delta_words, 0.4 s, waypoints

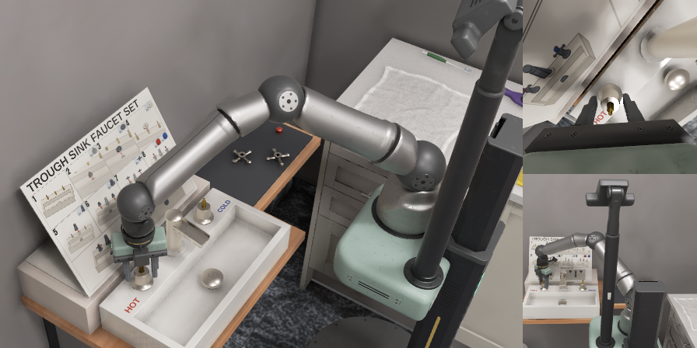R -175 1263 991, 0 100 0, 97 0 25, 46. Camera 1382, 5 69 72, 100 -7 0

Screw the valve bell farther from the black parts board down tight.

R down 1 ccw 50
